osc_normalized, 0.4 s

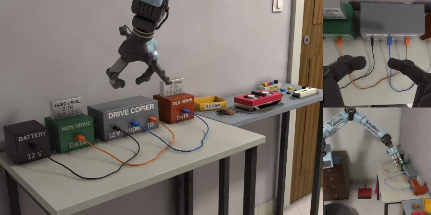R 853 -34 985, 46 -17 -87, -31 -95 2, 40, tips 0 -33 158, 30 125 157, 0 30 161, -30 123 158. Camera 56 865 1242, 58 -77 -27, -80 -60 -2

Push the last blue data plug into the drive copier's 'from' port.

done
